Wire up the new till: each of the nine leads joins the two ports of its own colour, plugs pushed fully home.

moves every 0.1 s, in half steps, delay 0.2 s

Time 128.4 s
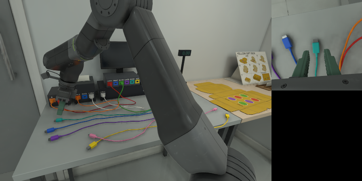C523 R416587384467594491474500596028e492485332

R496534495
R502526499
R503512500
hold
R502498499
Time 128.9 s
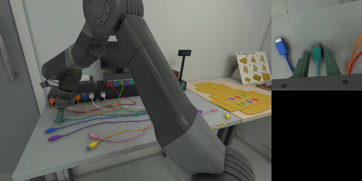C523 R414596383467594491474500596028e488488334

R502498499500500500472
hold
hold
hold
hold
hold
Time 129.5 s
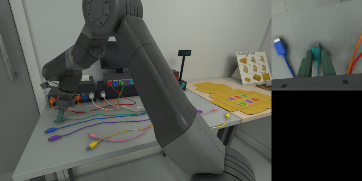C523 R414597383467594491474500596016e488489334

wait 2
R503482500
R508464504501504502500
R521444511501514502500
R534428521500524500500
R545416528500530500500
R549410530500534500500
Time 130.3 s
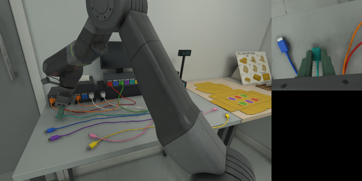C523 R416590384466594493478500598016e492485333

R551408533500534500500
R551410533500534500500
R560416537501536502500
R566424539501536502500
R576436545500534500500
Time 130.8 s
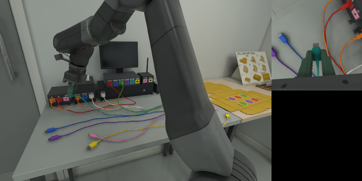C523 R428566393466594503509500600016e506475327

R582448550500534500500
R589464552500534500500
R592478553503534500500
R594490556503536500500
R594498556500536500500
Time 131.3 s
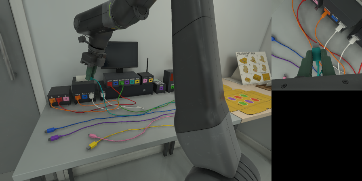C523 R449551406467593514541500591016e519470324

R594506556500534500500
R593514554502534499500
R590524554502536499500
R589534555500536500500
R584542556501534502500
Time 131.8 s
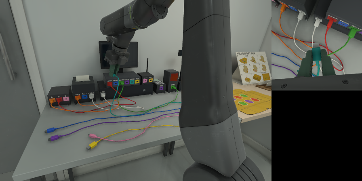C523 R477552422475593526571500571016e527469327

R580548554503534500500
R574552549502534499500
R565550543500532500500
R540546535500524500500
R513538526502518499500
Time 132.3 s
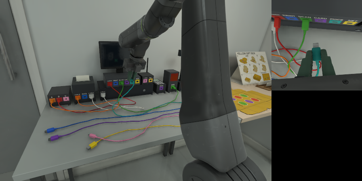C523 R497563436483593532588500547016e528471335

R496522521
R494508518501502502500
R496500511
hold
hold
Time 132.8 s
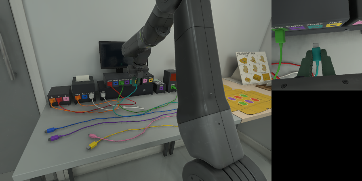C523 R501572444487593535594500534016e527475343

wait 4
R500498497
hold
hold
hold
R496500511
R493500523
R494502528499502498500
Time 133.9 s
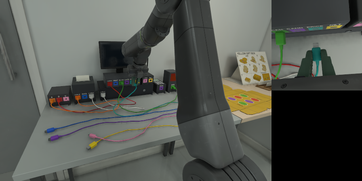C523 R501572444487593535594500535016e526475343

R494500525
R492498522
R492498519
R492498519
R491498525
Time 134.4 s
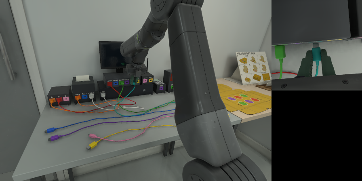C523 R498572451488593534594500534016e524479349

R489500531
R487500535
R489500529
R490500526
R494500512507500502500
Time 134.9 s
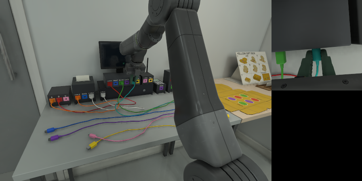C523 R498572453489594532594500534016e523482352

R500500497504500502500
R502498496
R502498496
hold
R500498497
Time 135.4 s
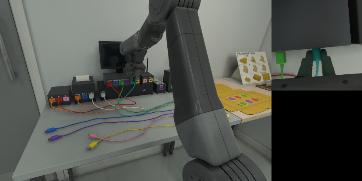C523 R498572453488594533594500534016e523480351

hold
hold
R500498497500500500510
R500498497499500498507
hold
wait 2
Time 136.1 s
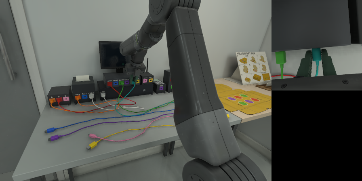C523 R498572453488594533594500534026e523480351

hold
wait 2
R504484492
R508470484501506502500
R513460472501520502500
R520460467500530500500
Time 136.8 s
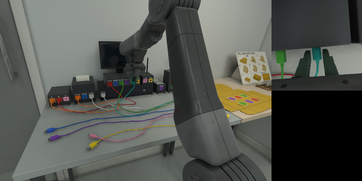C523 R498571452489594533594500534023e524480350

R532468473500536500500
R548480480500538500506
R557492488500538500500
R561500493500538500500
R559506494500538500500
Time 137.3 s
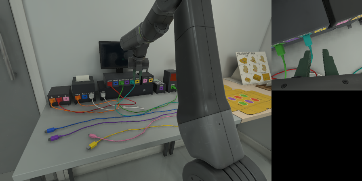C523 R505563446497594535600500507023e527474341

R559510494500538500500
R559512494500538500500
R556516494500538500500
R556520494500538500500
R555520492500536500500
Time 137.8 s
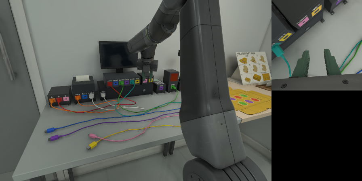C523 R521565444509594534596501471029e530474341

R555520492500536500500
R555518492500538500500
R556518494500538500500
R555520492499538498500
R555520492499538498500
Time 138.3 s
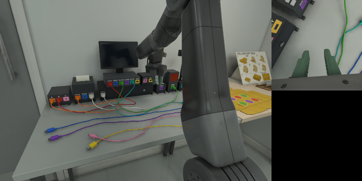C523 R536570443520594528580501440029e533475344

R555520492500538500500
R555518492500538500500
R554520491500536500500
R552520492500536500500
R552518492500538500500
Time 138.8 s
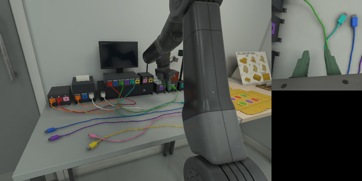C523 R551576441529594518553500415029e536477350

R555518492500538500500
R554518491500538500500
R551520491500538500500
R549522492500536500500
R539518492500530500500
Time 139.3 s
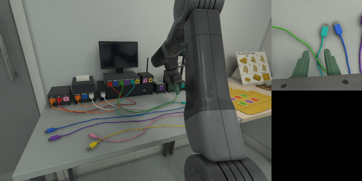C523 R567582439533594506517500401029e542482357

R529514492500522500500
R513508495502512499500
R505502496
hold
hold
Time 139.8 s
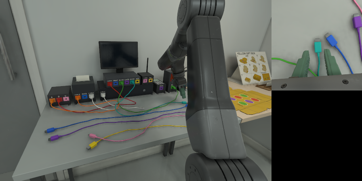C523 R576586438534594499496500400029e544484361

R505508496
R509520495
R512532496499502498500
R509536495
R505532496
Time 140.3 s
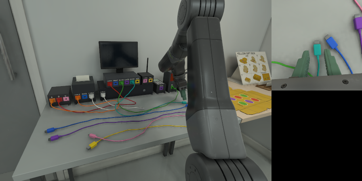C523 R577590438534594499496501400029e545484361

R502524496
R500514497
hold
R499498498
R499498498500500500472
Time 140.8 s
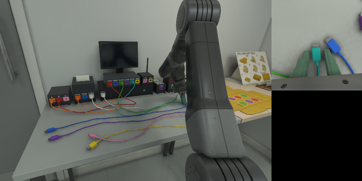C523 R578597437534594498495500400029e545487365

hold
hold
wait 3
R499482498500498500500
R500468500500494500500
R500462500501482502500
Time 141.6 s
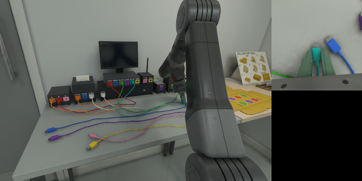C523 R578597437534594498495500400016e545487365

R501466502500470500500
R502466506502464499500
R504470512500462500500
R510476520500462500500
R515486526500464500500
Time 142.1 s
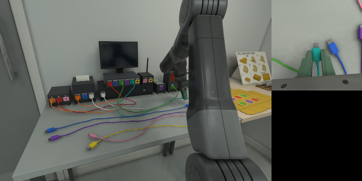C523 R578587439534594507519500402016e546482358

R517492528502464499500
R517494528502462499500
R515494529502462499500
R516494530501464502500
R516496530501464502500
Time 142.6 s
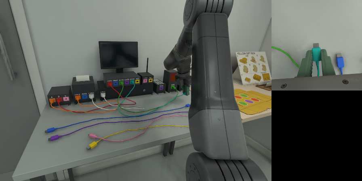C523 R582584445530594517549500413016e548482358

R517496528502464499500
R515494529502462499500
R514494527502462499500
R515494529500464500500
R515494529500464500500
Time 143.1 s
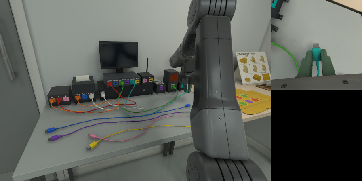C523 R587584454522594527576501435016e552484360

R514494527500462500500
R515494526502462499500
R515496526502462499500
R514498527500464500500
R514500527500464500500
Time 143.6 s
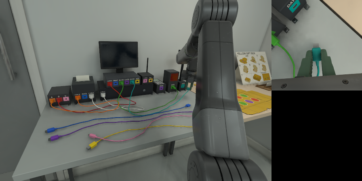C523 R591583462512593533594501465016e557487364

R513502526502462499500
R514504525503462500500
R513506523500464500500
R511510524500464500500
R506514523502462499500
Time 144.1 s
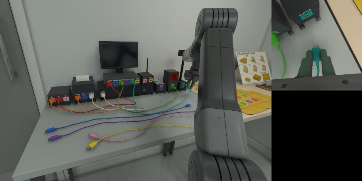C523 R595583470500593536600501499016e563493369

R500518520502464499500
R495518517502470499500
R492512516500482500500
R492504516
R493500511
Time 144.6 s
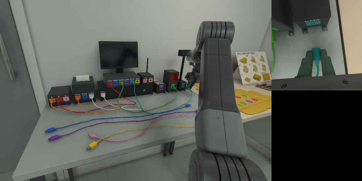C523 R596588476489593534595500532016e567501376

hold
hold
hold
R496496511
R492494522503500500500
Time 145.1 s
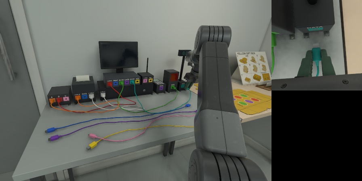C523 R595589479488593534594500534016e567503378

R491496525
R492496522
R492498519
R492498519
R492496519
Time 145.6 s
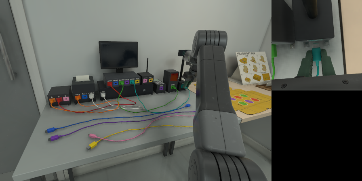C523 R594589485487593535594500534016e567507381

R490496523
R488496530
R487496533
hold
R490496523
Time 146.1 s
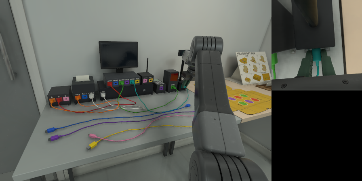C523 R593589487487594532594501535016e566512385

R497496510507502499500
R502496496504502499500
R502496493
hold
hold
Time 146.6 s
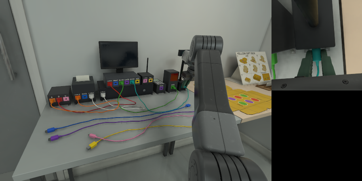C523 R593589487488594532594500534016e566511384

R498496497500500500510
R499496496500500500507
hold
hold
hold
hold
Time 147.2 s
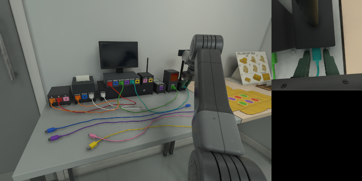C523 R593589487488594533594500534026e566510384

hold
hold
R501482492500502500500
R504468482500506500500
R508458471500518500500
R510460461500530500500
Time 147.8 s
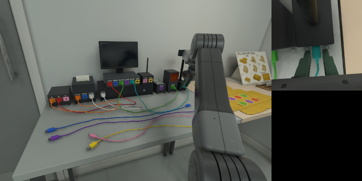C523 R593586486488594533594500533023e566510383

R503468452500536500500
R494482444500538500506
R484494441500538500500
R482502441500538500500
R479504440500538500500
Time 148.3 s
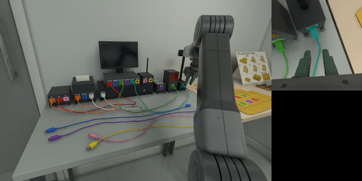C523 R594579474498594535600500504023e563496373

R479504440499538498500
R482504441499538498500
R480504442500536500500
R480504439500536500500
R480504439498538501500
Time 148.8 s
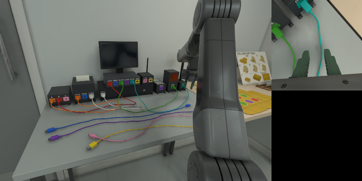C523 R589581458511594533595500469029e556485362

R479504440498538501500
R479504440500538500500
R480504439500538500500
R480504439500538500500
R479506440500538500500
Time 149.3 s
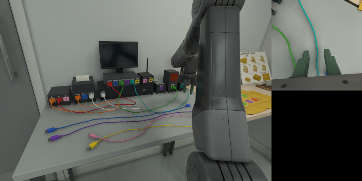C523 R583582442521594527578500438029e551478352

R482510441500536500500
R486512453498530501500
R491514466498522501500
R495508481500512500500
hold
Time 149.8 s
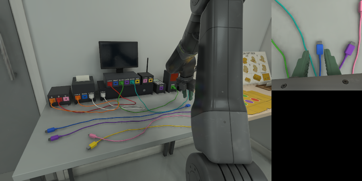C523 R579585428528594519555500417029e548474346

hold
hold
R504510502
R509522505500502500500
R512534506
R511538504500502500500
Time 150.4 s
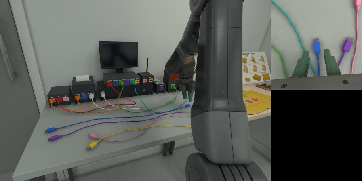C523 R579587427529594518552500415029e547475346

R506534501
R502526499
R500514497
hold
hold
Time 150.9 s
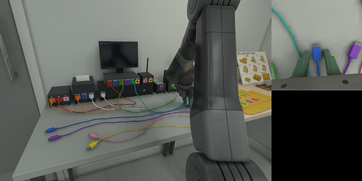C523 R581596429529594517551500414029e548478353

R499498498500500500472
hold
hold
hold
hold
hold
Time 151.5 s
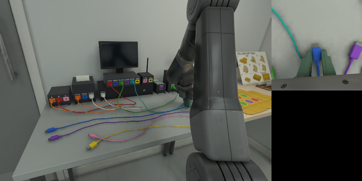C523 R581597429529594517551500414016e548479353

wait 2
R499482498
R492464499500496500500
R474442500500486500500
R457426500500476500500
R446414499500472500500
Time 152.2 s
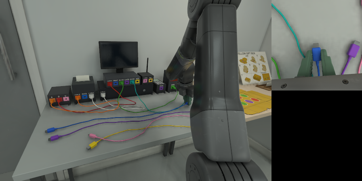C523 R580592429529594518553500415016e548477351

R442410500500470500500
R437408501501468502500
R437410501501466502500
R430416501502466499500
R419424500500468500500
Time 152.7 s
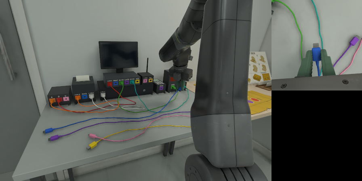C523 R564568429522594526575501433016e544470335

R409438500500468500500
R402452501500466500500
R396468500500466500500
R392480501501468502500
R390492499501468502500
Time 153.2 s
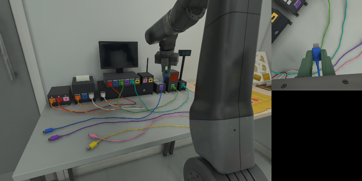C523 R541551430514594532592500460016e540466325

R389498501501468502500
R390506499501466502500
R390514499500466500500
R393524500500468500500
R393534500501468502500
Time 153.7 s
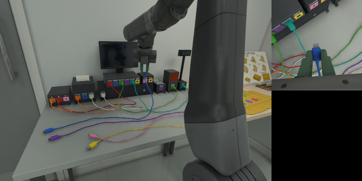C523 R507551430502593535600500493016e532468326

R398540499501466502500
R403542500501468502500
R420546502501472502500
R442550504501474502500
R468550507500478500500
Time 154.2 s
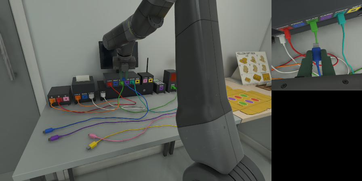C523 R483561431493593535598500520016e523471331

R486544511500484500500
R492526516501492502500
R496510518
R499502511
R501500502500500500500
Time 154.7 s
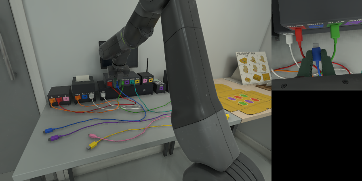C523 R475572435487593534594500534016e517476339

hold
hold
R499498511
R496498524
R495498527
R494498522
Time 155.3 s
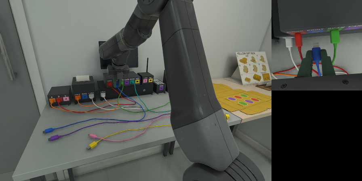C523 R475572437487593534594500534016e516477340

R493498521
R493498521
R493496521
R493498526
R489498531
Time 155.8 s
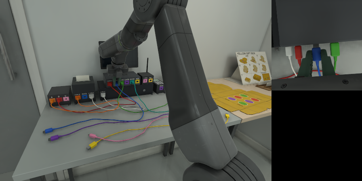C523 R473572442488594533594500534016e514480345

R487498535
R489498531
R491498527
R495498514507502502500
R502498499504502502500
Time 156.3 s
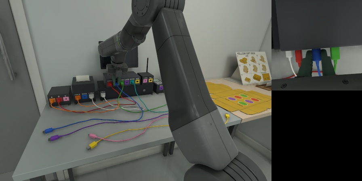C523 R473572444489594531594500535016e512482348

R502498496
hold
hold
R502498499500500500510
R502498499500500500507
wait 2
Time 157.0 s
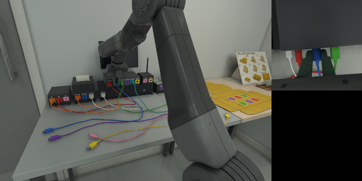C523 R473572444488594532594500534016e513481347

hold
hold
hold
hold
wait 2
R504484492500498500500
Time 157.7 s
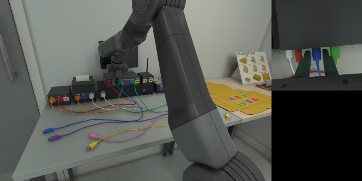C523 R473572443488594532594500534023e513481346

R506468482500494500500
R507454467500482500500
R503454452500470500500
R484468444500464500500
R465486439500462500506
